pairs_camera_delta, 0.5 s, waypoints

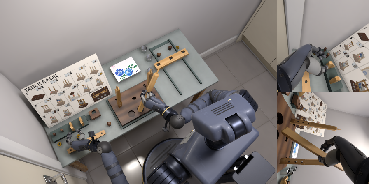R 52 7 1300, -16 -70 69, -95 -9 -31, 17, tips 15 31 124, 23 63 125, 6 63 125, -10 42 56, -22 41 51. L -347 223 1333, -43 -47 77, 86 -46 20, 26, tips 15 -27 124, 24 -67 125, 6 -67 125, -10 -40 66, -21 -39 60. Base. Camera 1405, 1 -39 -92

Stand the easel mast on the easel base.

R: position x=-45 y=+0 z=-13 rotation rx=+15.4 ry=+0.0 rz=-14.5 grip=-15 thumb thumb_x=+2 thumb_y=+22 thumb_z=-8 index index_x=-1 index_y=-9 index_z=-3 middle middle_x=+0 middle_y=-11 middle_z=-5 ring ring_x=+0 ring_y=+0 ring_z=+0 little little_x=+1 little_y=-1 little_z=+1 | L: position x=+0 y=+0 z=+0 grip=-1 thumb thumb_x=+0 thumb_y=+0 thumb_z=+0 index index_x=+0 index_y=+0 index_z=+0 middle middle_x=+1 middle_y=+0 middle_z=+0 ring ring_x=-1 ring_y=+0 ring_z=+0 little little_x=+0 little_y=+0 little_z=+1
